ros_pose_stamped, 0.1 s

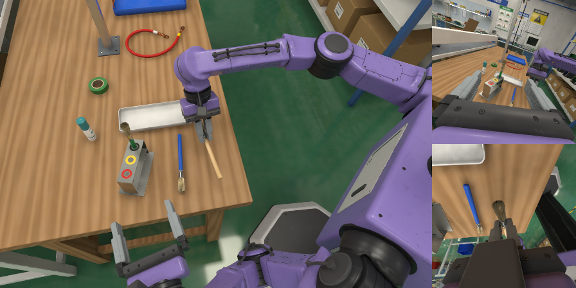R 514 104 75, -34 21 -92, -52 -85 0, 14. L 429 384 224, 87 -48 -7, -47 -87 12, 94. Camera 255 409 750, 28 -40 -87, -78 -63 3
right_pose: {position: {x: 0.5142, y: 0.1037, z: 0.0751}, orientation: {x: -0.943, y: 0.264, z: 0.196, w: 0.057}}
right_gripper: {position: 0.0141}
left_pose: {position: {x: 0.4291, y: 0.3838, z: 0.2235}, orientation: {x: 0.718, y: -0.142, z: 0.649, w: 0.209}}
left_gripper: {position: 0.0940}

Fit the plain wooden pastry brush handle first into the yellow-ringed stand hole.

right_pose: {position: {x: 0.5143, y: 0.1038, z: 0.0769}, orientation: {x: -0.943, y: 0.264, z: 0.196, w: 0.058}}
right_gripper: {position: 0.0003}
left_pose: {position: {x: 0.4290, y: 0.3836, z: 0.2236}, orientation: {x: 0.718, y: -0.142, z: 0.649, w: 0.209}}
